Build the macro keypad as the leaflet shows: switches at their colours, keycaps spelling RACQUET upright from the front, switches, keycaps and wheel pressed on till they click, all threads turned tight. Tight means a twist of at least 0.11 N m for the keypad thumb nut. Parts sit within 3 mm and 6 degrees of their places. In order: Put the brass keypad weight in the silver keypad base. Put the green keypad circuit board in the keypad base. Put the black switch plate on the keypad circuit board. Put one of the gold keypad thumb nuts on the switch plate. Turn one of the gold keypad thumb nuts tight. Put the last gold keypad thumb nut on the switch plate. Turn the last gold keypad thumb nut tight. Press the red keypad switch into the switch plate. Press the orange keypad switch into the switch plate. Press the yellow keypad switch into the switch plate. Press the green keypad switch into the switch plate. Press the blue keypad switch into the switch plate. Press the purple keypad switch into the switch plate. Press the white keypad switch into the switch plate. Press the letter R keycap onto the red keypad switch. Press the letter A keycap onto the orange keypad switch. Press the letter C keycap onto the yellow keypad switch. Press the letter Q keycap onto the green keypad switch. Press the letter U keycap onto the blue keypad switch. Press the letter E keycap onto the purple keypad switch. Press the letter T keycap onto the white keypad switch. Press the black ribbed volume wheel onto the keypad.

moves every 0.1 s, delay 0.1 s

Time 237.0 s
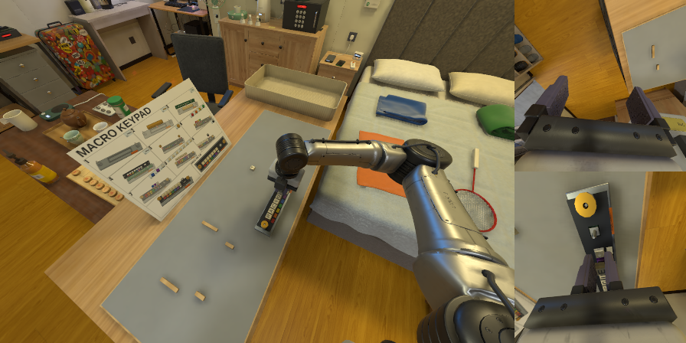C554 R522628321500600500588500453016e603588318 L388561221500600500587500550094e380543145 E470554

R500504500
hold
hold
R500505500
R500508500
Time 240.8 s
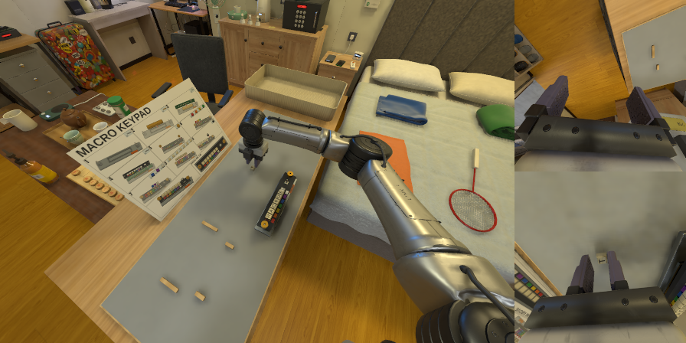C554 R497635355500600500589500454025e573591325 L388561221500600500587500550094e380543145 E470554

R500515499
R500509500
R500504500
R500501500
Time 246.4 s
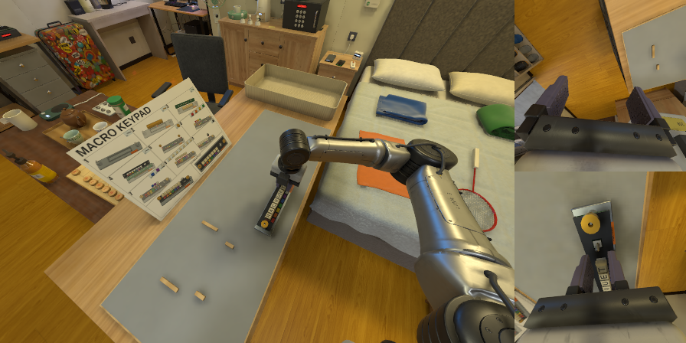C554 R524624326500600500588500453026e605586318 L388561221500600500587500550094e380543145 E470554

R513490535
R516496543e507492498
R517500546
R517502547
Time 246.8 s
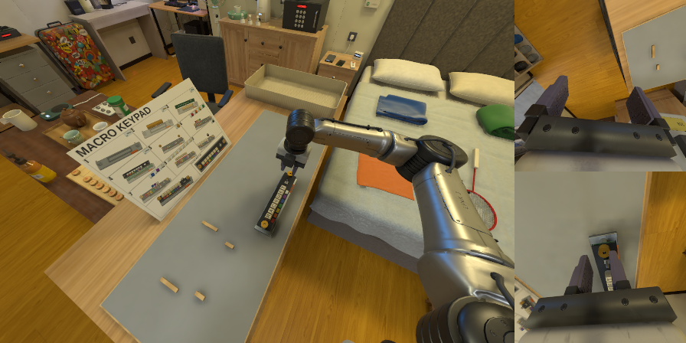C554 R531622344500600500588500453029e607583317 L388561221500600500587500550094e380543145 E470554

R517503547
R517503547
R517502547
R517502547
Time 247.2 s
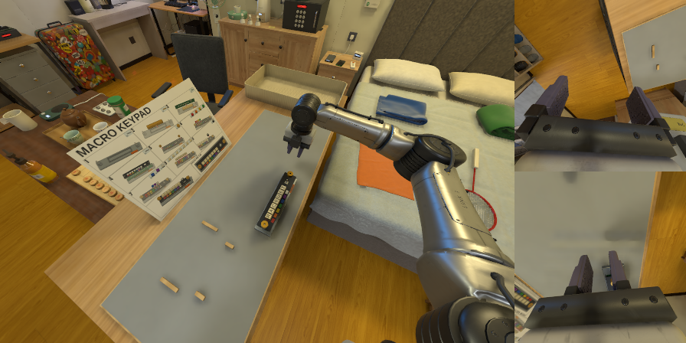C554 R538623365499600499588500453029e605583318 L388561221500600500587500550094e380543145 E470554

R517504547
R516507544
R515511541
R510517530
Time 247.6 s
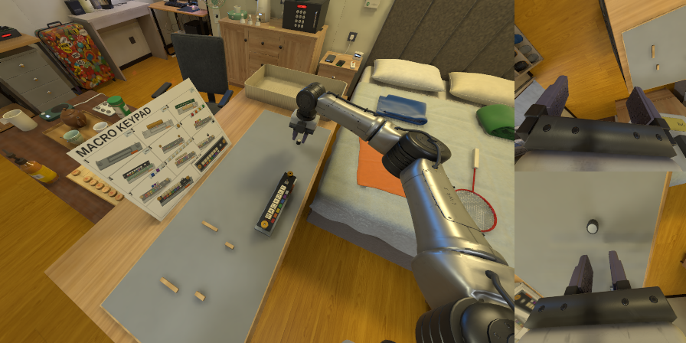C554 R546626384499600499588500453029e597583321 L388561221500600500587500550094e380543145 E470554

R505520518501500499500e487504504
R502514507e494501502
R501505502
hold
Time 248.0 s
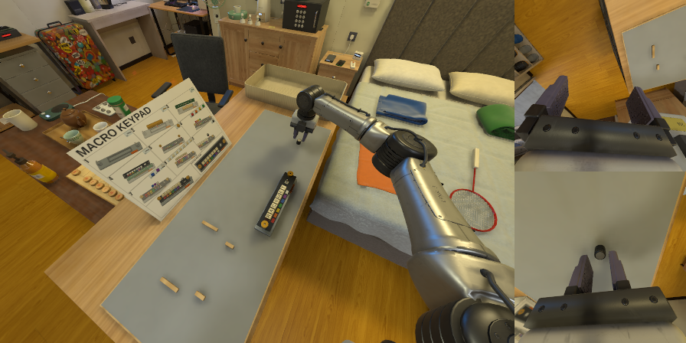C554 R547631389500600500588500453029e594584322 L388561221500600500587500550094e380543145 E470554

R500501501
hold
hold
hold
R499506499
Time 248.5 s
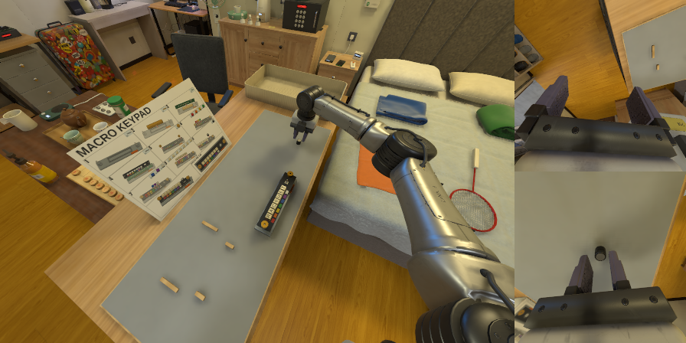C554 R547632389500600500588500453029e594584322 L388561221500600500587500550094e380543145 E470554

R499512499
R499514499
R500512500
R500508500
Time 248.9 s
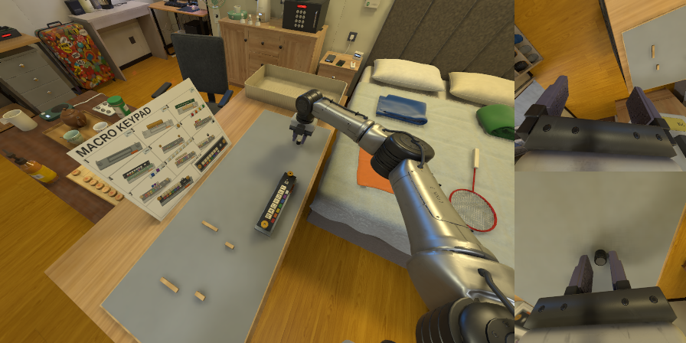C554 R547636389500600500588500453029e593587322 L388561221500600500587500550094e380543145 E470554

R500504500
hold
hold
R500499500500500500471
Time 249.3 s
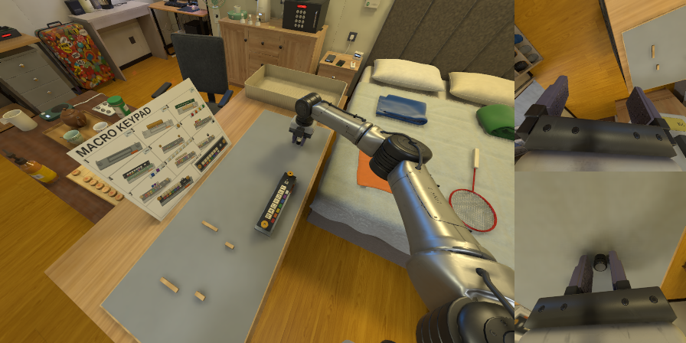C554 R547638389500600500588500453029e593587322 L388561221500600500587500550094e380543145 E470554

hold
R500500500
hold
hold
hold
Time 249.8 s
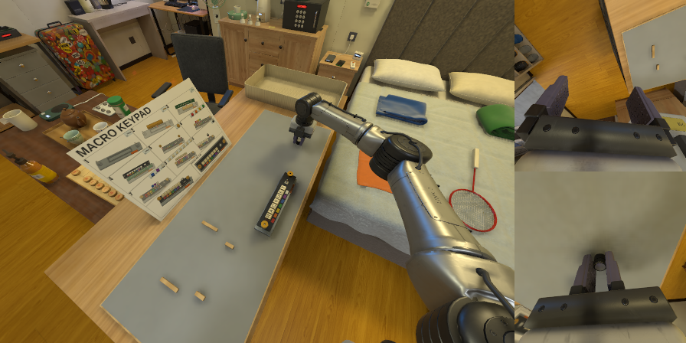C554 R547638389500600500588500453019e593587322 L388561221500600500587500550094e380543145 E470554

hold
hold
R500489500
R500477499
R498466497
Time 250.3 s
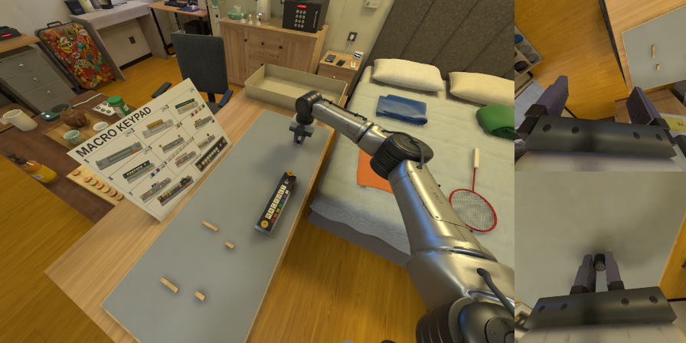C554 R547633389500600500588500453018e594585322 L388561221500600500587500550094e380543145 E470554

R496463490
R492474475
R487489461e521496493
R485498454e522499491
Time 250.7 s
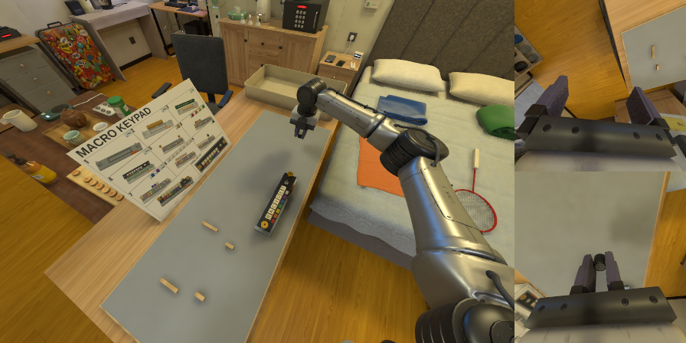C554 R543622378500600501588500453018e600581320 L388561221500600500587500550094e380543145 E470554

R484500453e518501492
R483501453
R483502453
R484502453
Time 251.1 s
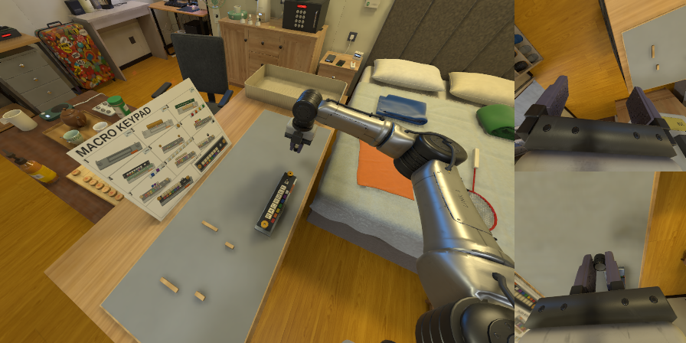C554 R536622358500600501588500453018e607582317 L388561221500600500587500550094e380543145 E470554

R484501454
R484501455
R484501457
R487501464
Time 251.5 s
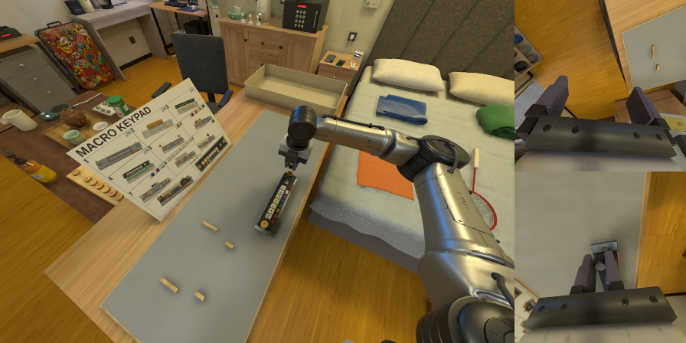C554 R529622338500600501588500453018e608584317 L388561221500600500587500550094e380543145 E470554

R491501473
R495501485
R497500494
hold
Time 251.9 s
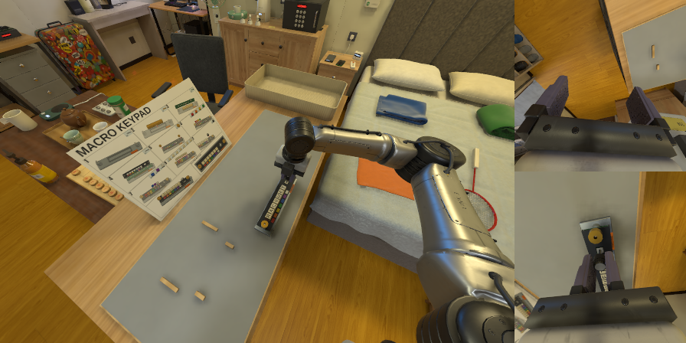C554 R527622331500600500588500453018e607584317 L388561221500600500587500550094e380543145 E470554

hold
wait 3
R500504500
R500507500e503500499
R500507500e503500499
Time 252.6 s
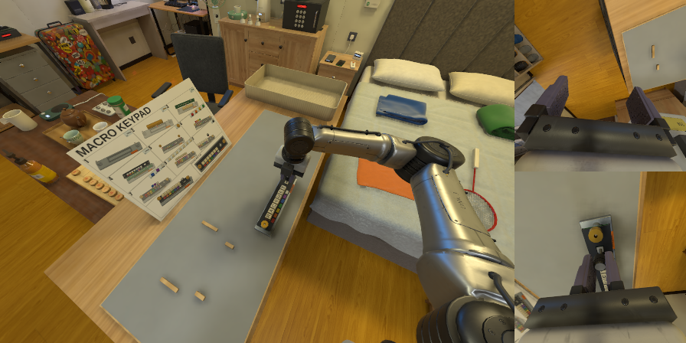C554 R527623331500600500588500453018e607585317 L388561221500600500587500550094e380543145 E470554

R500505500e500500500
R500507500
R500507500500500501500
hold
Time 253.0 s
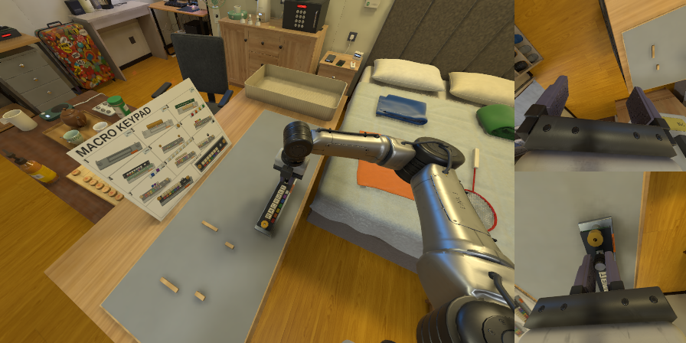C554 R527626331500600500588500453018e607585317 L388561221500600500587500550094e380543145 E470554

R500502500
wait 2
R500505500
R500508500
hold
R500508500
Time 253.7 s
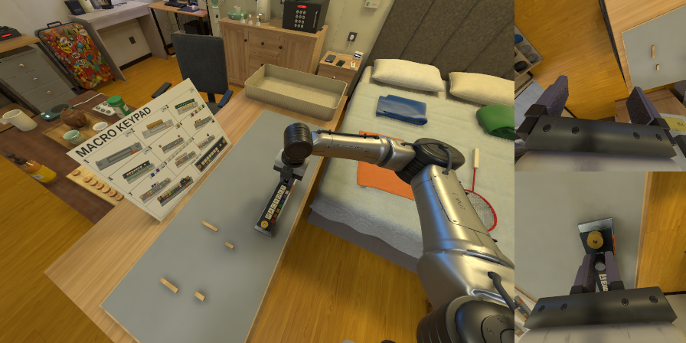C554 R527627330499600500588501453018e607586317 L388561221500600500587500550094e380543145 E470554

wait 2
R500504500
R500501500499500500510
R500500500499500500509
R500500500500500500500
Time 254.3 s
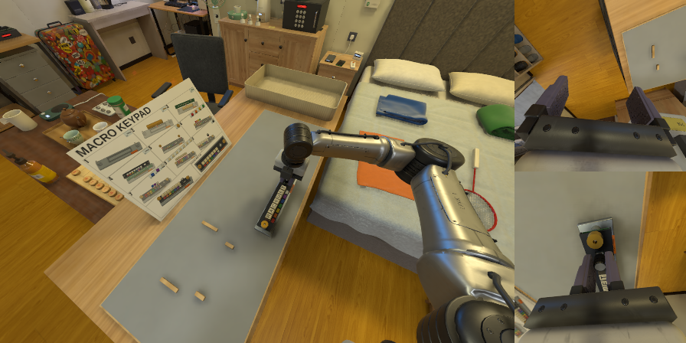C554 R527626331499600499588500453018e607586317 L388561221500600500587500550094e380543145 E470554

hold
hold
hold
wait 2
R500489500
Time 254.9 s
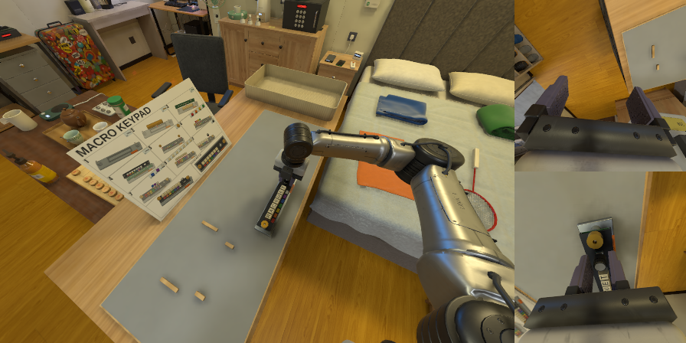C554 R527627330499600499588500453027e607586317 L388561221500600500587500550094e380543145 E470554

R499478498500500500533
R494471490
R489469479
R483473469
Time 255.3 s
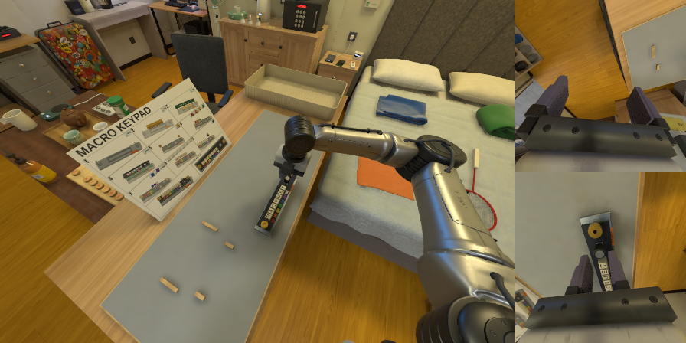C554 R525617327499600500588500453027e605582318 L388561221500600500587500550094e380543145 E470554

R480481462
R479486460e473494510
R480487463e474492510
R484489471e477489508
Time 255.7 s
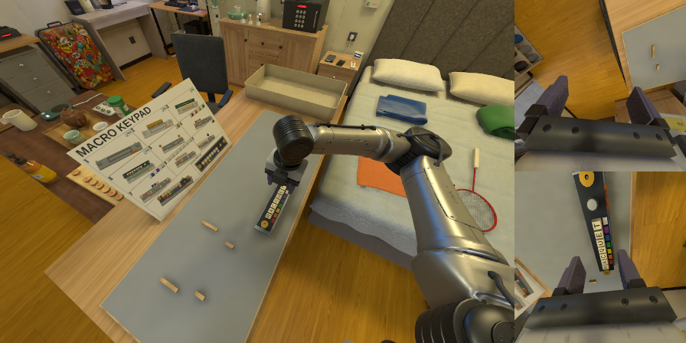C554 R516608311500600500588500453060e594579323 L388561221500600500587500550094e380543145 E470554

R489493480e483486505
R494496489500500500500e492490503
hold
R500500499
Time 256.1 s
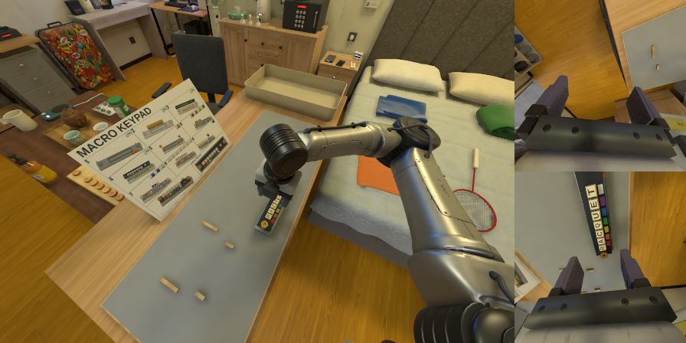C554 R512605303500600500588500453060e590576324 L388561221500600500587500550094e380543145 E470554

hold
hold
hold
hold
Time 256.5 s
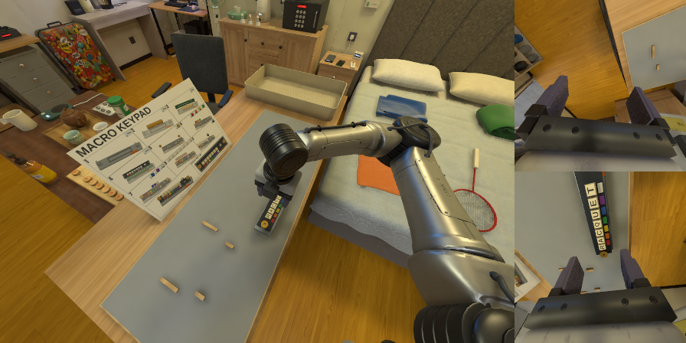C554 R512605303500600500588500453060e590575324 L388561221500600500587500550094e380543145 E470554

hold
hold
hold
hold
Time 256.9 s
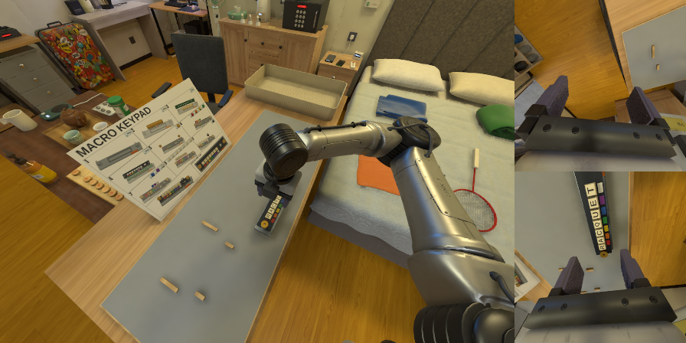C554 R512605303500600500588500453060e590575324 L388561221500600500587500550094e380543145 E470554

hold
hold
hold
hold
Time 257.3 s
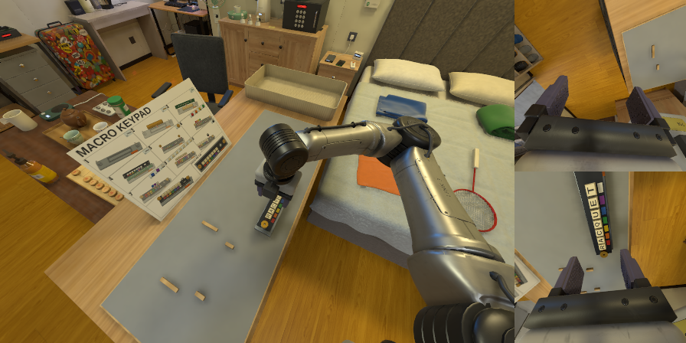C554 R512605303500600500588500453060e590575324 L388561221500600500587500550094e380543145 E470554

done
